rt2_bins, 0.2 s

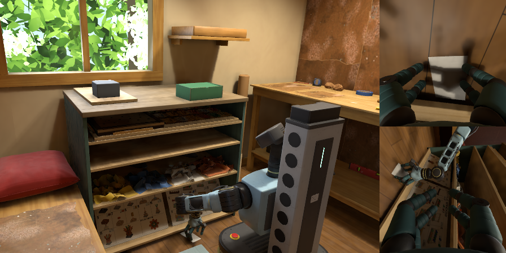R 370 -87 306, 50 85 -14, 7 12 99, 21, tips 19 -18 131, 19 19 131, -19 19 131, -19 -19 131. L 481 133 24, 0 0 -100, -16 99 0, 67, tips 19 42 126, 19 -42 126, -19 -41 126, -19 42 126. Base. Camera -752 958 1180, 81 -50 -29, -51 -86 4

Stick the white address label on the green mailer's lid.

0 128 128 128 128 128 128 205 128 128 128 128 128 128 128 128 128 128 128 128 128 128 127 128 128 128 106 128 127 126 128 129 127 128 129 127 128 127 127 128 128 128
